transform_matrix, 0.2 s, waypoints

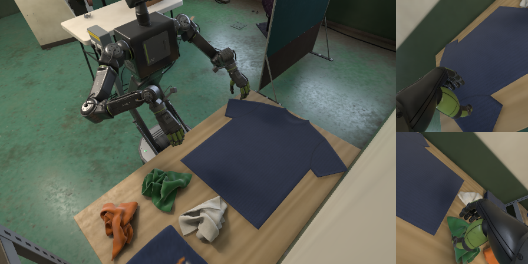R 530 -260 1007, -1 0 -100, 100 -1 -1, 51, tips 15 14 124, 21 80 126, 4 81 125, -12 80 122, -28 84 109. L 512 195 958, 0 1 -100, -100 1 0, 51, tips 15 -14 124, 21 -80 126, 4 -81 125, -12 -81 122, -28 -84 109. Base. Camera 1137 -645 1849, -50 43 -76, 69 72 -5
right matrix: 0.007 1.000 -0.009 0.530 1.000 -0.007 0.002 -0.260 0.002 -0.009 -1.000 1.007; gripper: 0.051; thumb: 0.015 0.014 0.124; index: 0.021 0.080 0.126; middle: 0.004 0.081 0.125; ring: -0.012 0.080 0.122; little: -0.028 0.084 0.109
left matrix: -0.005 -1.000 0.003 0.512 -1.000 0.005 0.006 0.195 -0.006 -0.003 -1.000 0.958; gripper: 0.051; thumb: 0.015 -0.014 0.124; index: 0.021 -0.080 0.126; middle: 0.004 -0.081 0.125; ring: -0.012 -0.081 0.122; little: -0.028 -0.084 0.109
base: 0.000 0.000 0.000

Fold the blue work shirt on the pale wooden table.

right matrix: 0.007 1.000 -0.005 0.541 1.000 -0.007 0.002 -0.243 0.002 -0.005 -1.000 0.969; gripper: 0.045; thumb: 0.015 0.020 0.123; index: 0.021 0.075 0.125; middle: 0.004 0.078 0.125; ring: -0.012 0.079 0.122; little: -0.028 0.081 0.109
left matrix: -0.008 -1.000 0.000 0.492 -1.000 0.008 0.010 0.221 -0.010 0.000 -1.000 0.932; gripper: 0.046; thumb: 0.015 -0.019 0.124; index: 0.021 -0.075 0.126; middle: 0.004 -0.078 0.125; ring: -0.012 -0.079 0.122; little: -0.028 -0.081 0.109
